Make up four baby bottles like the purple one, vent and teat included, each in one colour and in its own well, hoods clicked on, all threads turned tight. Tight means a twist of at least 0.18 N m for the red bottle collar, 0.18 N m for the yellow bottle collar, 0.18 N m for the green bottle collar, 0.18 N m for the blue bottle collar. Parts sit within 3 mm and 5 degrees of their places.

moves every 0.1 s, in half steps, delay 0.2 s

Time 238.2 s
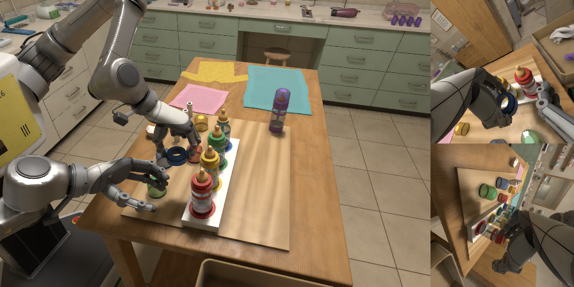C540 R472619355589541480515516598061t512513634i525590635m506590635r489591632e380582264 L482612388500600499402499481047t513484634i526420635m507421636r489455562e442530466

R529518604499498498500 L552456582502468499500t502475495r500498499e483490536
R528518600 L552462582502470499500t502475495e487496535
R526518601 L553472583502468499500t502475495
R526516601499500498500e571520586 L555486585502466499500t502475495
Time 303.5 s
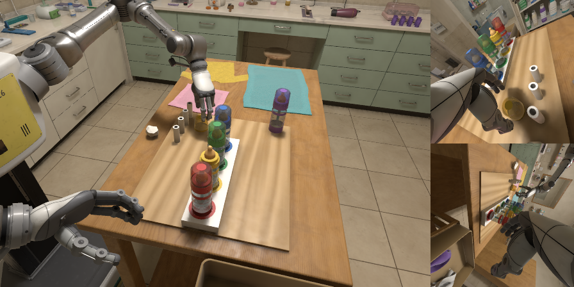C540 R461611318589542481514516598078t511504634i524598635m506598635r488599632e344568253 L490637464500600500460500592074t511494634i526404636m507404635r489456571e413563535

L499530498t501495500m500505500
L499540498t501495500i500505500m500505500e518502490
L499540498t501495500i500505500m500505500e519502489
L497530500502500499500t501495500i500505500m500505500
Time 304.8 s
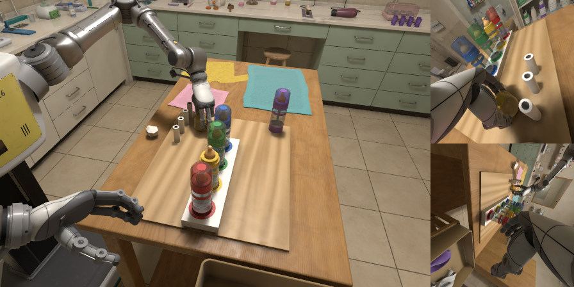C540 R461611318588542481514516598078t511504634i524598635m506598635r488599632e344568253 L491648464500600500460500592050t513483634i526418636m507417635r489456571e416564533

L500478494t503468491i498518496m500517495r500500497
L500452487t502469491r500500497
L499428472501500502500t502469492r500500497
L502414456504500502500t502470492r500500497
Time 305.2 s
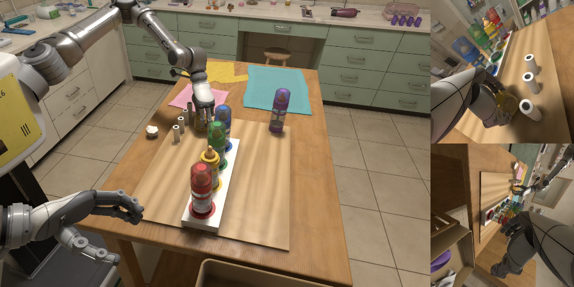C540 R461611318588542481514516598078t511504634i524598635m506598635r488599632e344568253 L491644463500600500460500592044t514479634i526419635m507419635r489456566e415564534

L504406446t502470492r500499497
L504404444504500502500t502469492r500499497e525474473
L506404445t502469492e528470468
L506404445504500502500t502469492r500499498
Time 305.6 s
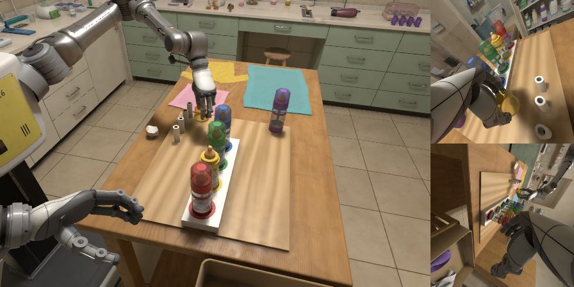C540 R461611318588542481514516598078t511504634i524598635m506598635r488599632e344568253 L492625452499600503460497592044t514480634i526419635m507420635r489455563e418559530

L505412438504500502500t502469492
L505420429504500502500t502469492r499499499
L509434418505500503500t502469492r499499499
L511448409505500503500t502469492e554464427
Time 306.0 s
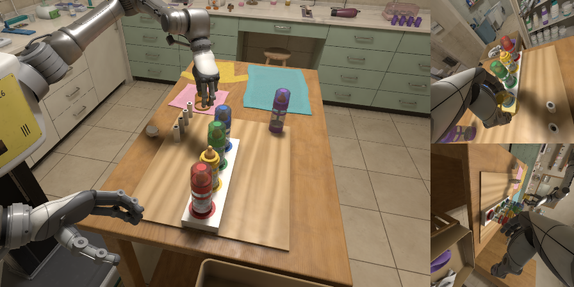C540 R461611318588542480514516598078t511504634i524598635m506598635r488599632e344568253 L494606439498600506460494591044t514480634i526419635m507420635r489454561e425553522

L510468399507500502500t502469492e556466418
L509488394507500502500t502469492e556474412
L509498394507500502500t502469492e555482408
L512500395507500502500t502469492e551486403
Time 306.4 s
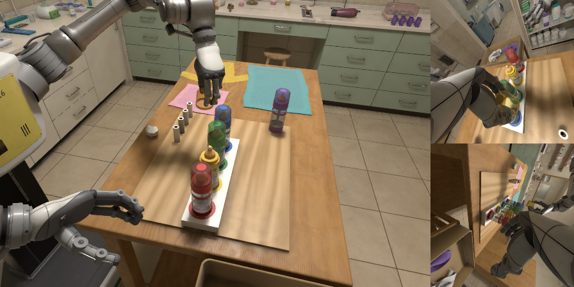C540 R461611318588542480514516598078t511504634i524598635m506598635r488599632e344568253 L496599421495599511460488591044t514480634i526419635m507420635r488454560e436546506

L511500393507500502500t502469492e546488397
L511502393506500500500t502469492m499515496e542492393
L510516401506500500500t502469492e537500399
L509534413504500502500t502469492e534512408
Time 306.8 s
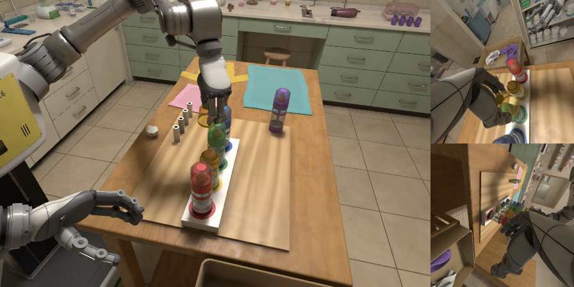C540 R461611318588542480514516598078t511504634i524598635m506598635r488599632e344568253 L499599398493598516461482590044t514480634i526419635m507420635r488454560e446543484

L506548442t502469491e526520438
L502552477500500500500t502469491
L498534501t502469491
L498514507t502469491
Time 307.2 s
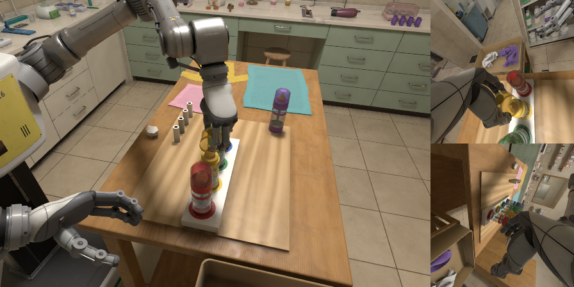C540 R461611317588542481514516598078t511504634i524598635m506598635r488599632e344568253 L501607382491598520461478589044t514480634i526419635m507420635r488454560e451546471

Lt502469491
Lt502468491
Lt502468491
Lt502467491
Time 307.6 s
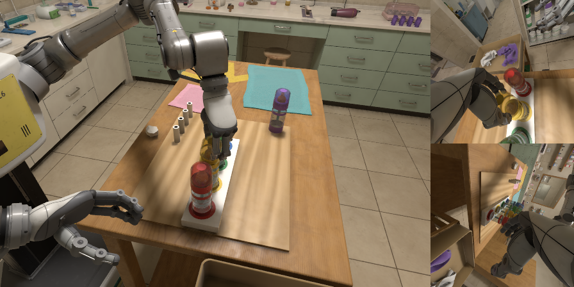C540 R461611318589542481514516598078t511504634i524598635m506598635r488599632e344568253 L501610382491598519461479590046t513481634i526419635m507419635r488454560e451547471

L498498504t502467491
L500498506t502467491
Lt502467491
Lt502467491
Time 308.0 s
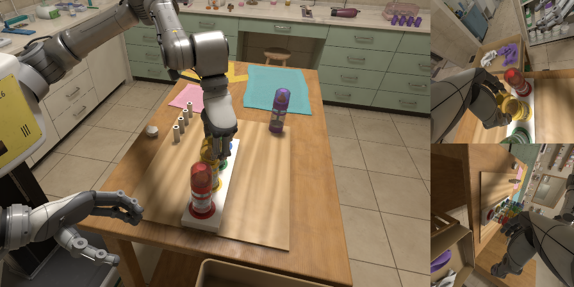C540 R461611318589542481514516598078t511504634i524598635m506598635r488599632e344568253 L501610383491598519461479590047t513482634i526419635m507419635r488454560e451547472

Lt502467491
Lt502467491
Lt502467491
L496502501t502467491
L496504501t502467491
L498506501t502467491
L498506501t502467491
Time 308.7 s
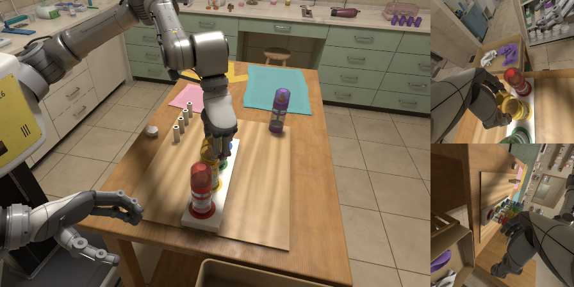C540 R461611318589542481514516598078t511504634i524598635m506598635r488599632e344568253 L501611383491598519461479590047t513482634i526419635m507419635r488454560e452547472

L497506503t502467491
L497506505t502467491
L497502508t502467491
L495500510499500498500t502467491
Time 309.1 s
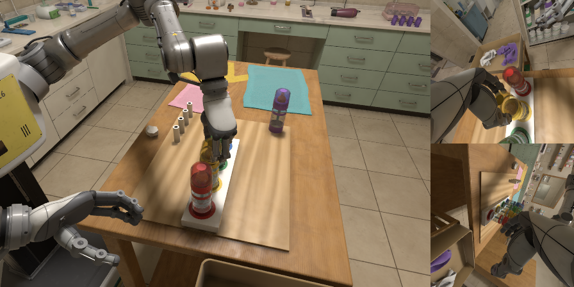C540 R461611318589542481514516598078t511504634i524598635m506598635r488599632e344568253 L501613383491598519461479590047t513482634i526419635m507419635r488454560e452548472

L494500511495500497500t502467491
L492500512490500495500t502467491
L493502514485500495500t502467491
L495504512481500493500t502467491
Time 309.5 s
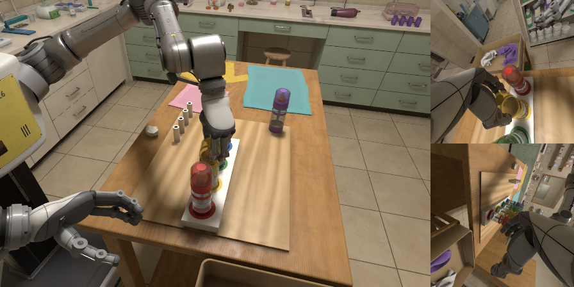C540 R461611318589542481514516598078t511504634i524598635m506598635r488599632e344568253 L500613384494599516460483590047t513482634i526419635m507419635r488454560e451548476

L496506511479500491500t502467491
L495506507484500493500t502467491
L495506504490500495500t502467491
L497504500496500498500t502467491
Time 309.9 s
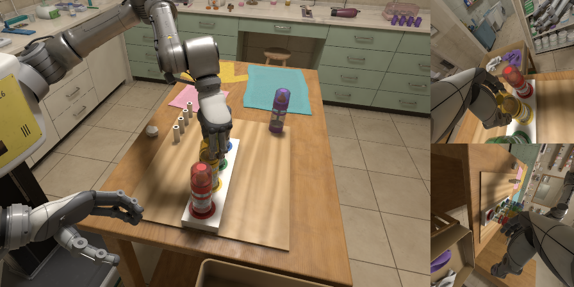C540 R461611318589542481514516598078t511504634i524598635m506598635r488599632e344568253 L499615386499600502460498592047t513482634i526419635m507419635r488454560e449550485

L497500500497500500500t502467491
Lt502467491
L498498501t502467491
Lt502467491
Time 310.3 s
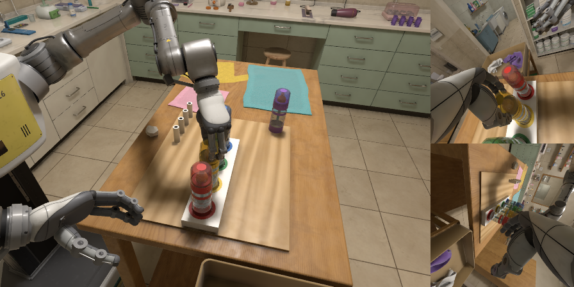C540 R461611318588542481514516598078t511504634i524598635m506598635r488599632e344568253 L499615386500600500460500592047t513482634i526419635m507419635r488454560e449551486

L498502501t503461488i497520495m500518493e502498493
L497512503t503459487m500519493e505502493
L497520503t503459487e506508495
L497526503t503459487
L498530501t503459487i498521495
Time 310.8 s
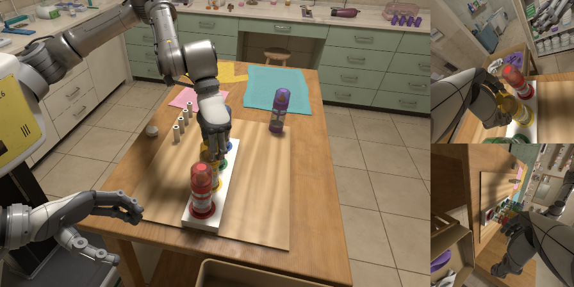C540 R461611318589542481514516598078t511504634i524598635m506598635r488599632e344568253 L499616385500600500460500592046t513482634i526419635m507419635r488454560e449551486

L500534503t504459487
L500536503t504459487
Lt504459487
L498530504t504459488
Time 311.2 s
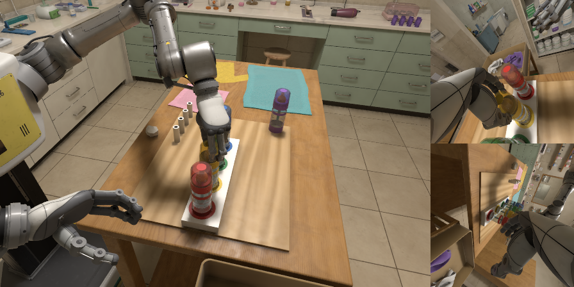C540 R460611318589542481514516598078t511504634i524598635m506598635r488599632e344569253 L500617385501600499460501592046t513482634i527420635m507420634r488454560e450551486

L498520504t504458488m499518495
L498510504t504458487
L498502504t504458487
L498498504t504458488
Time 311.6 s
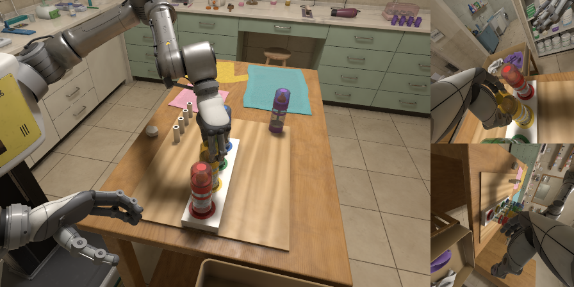C540 R461611318589542481514516598078t511504634i524598635m506598635r488599632e344569253 L500617385500600500460501592046t513482634i527420635m506420634r488454560e449551486

Lt504458487
Lt504459487m500519494
Lt504459487
L497500503t504459487
Lt502474495i498512498m500512497
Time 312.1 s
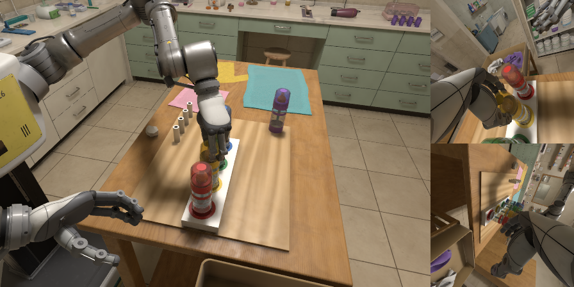C540 R461611318589542481514516598078t511504634i524598635m506598635r488599632e344568253 L500616385500600500460500592046t513482634i527420635m507420634r488454560e449551486

L497500503500502500500t500496500i500502500m500502500
Lt500501500i500499500m499500500
Lm500499500
L498500501t500500499i500499500m500499500
Li500499500m500499500
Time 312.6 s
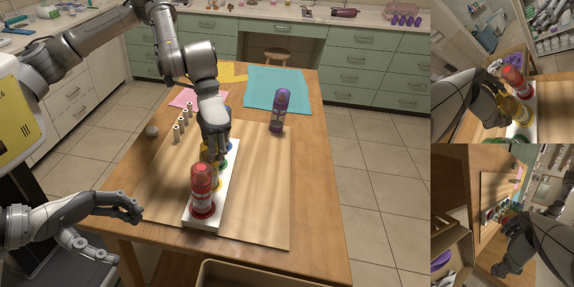C540 R461611318589542481514516598078t511504634i524598635m506598635r488599632e344568253 L499616386500600500461501592050t513485634i527418635m506418635r488454560e449551486

L498490501t500503500i500496500m500496500
L497470503t499506500i499492500m500491500r500502504
L494446502t499508500i499489500m500489500r501503507e490476495
L487424506t499508500i499489500m500489500r501502508
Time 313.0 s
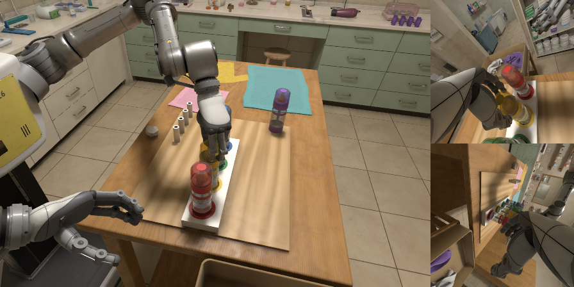C540 R461611318588542481514516598078t511504634i524598635m506598635r488599632e344568253 L499613386500600500461500592060t512488634i526412635m506412635r489455562e449551487

L475416514t499508500i499490500m500489500r501501506
L460418524t499509500i500490500m500489500r500500504
L448426529t499507500r500500503
L441432532i500496500m500497500
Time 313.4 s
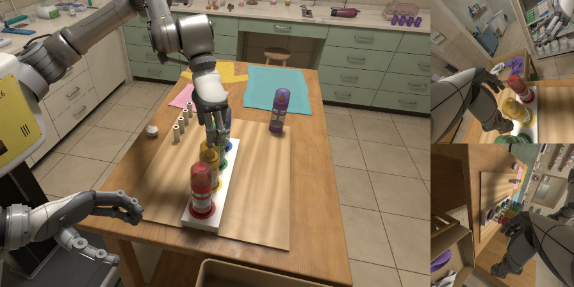C540 R461611318589542481514516598078t511504634i524598635m506598635r488599632e344568253 L495598388500600500461500592081t511497634i526400636m506400635r490456569e444544490

L442442531e468474530
L454456523
L469470516501500502500
L485486507
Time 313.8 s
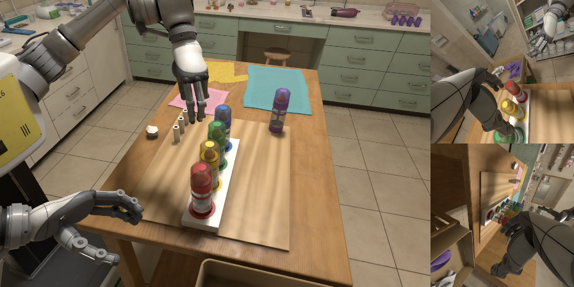C540 R461611318589542481514516598078t511504634i524598635m506598635r488599632e344568253 L484585394501600499460501592089t510502634i526396635m506396635r489456571e437539498

hold
L498500501
hold
hold
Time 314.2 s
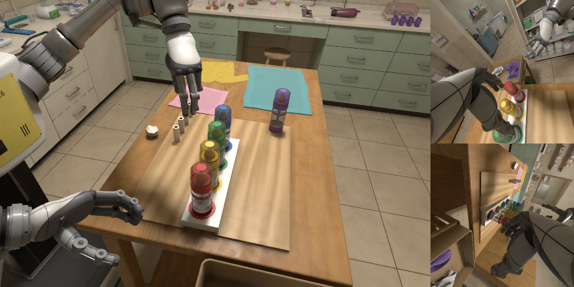C540 R461611318588542481514516598078t511504634i524598635m506598635r488599632e344568253 L482584395500600500460500592089t510502634i526396635m506396635r489456571e436538499

hold
L496498501
hold
hold
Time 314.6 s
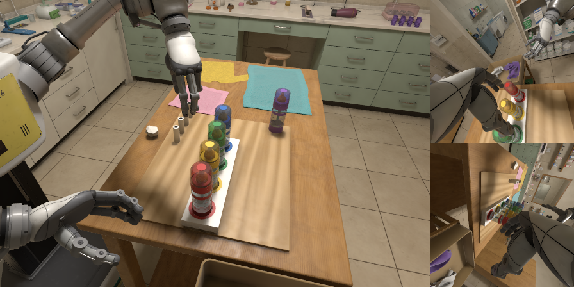C540 R461611318589542481514516598078t511504634i524598635m506598635r488599632e344568253 L482584395500600500460500592089t510502634i526396635m506396635r489456571e436538499

hold
hold
hold
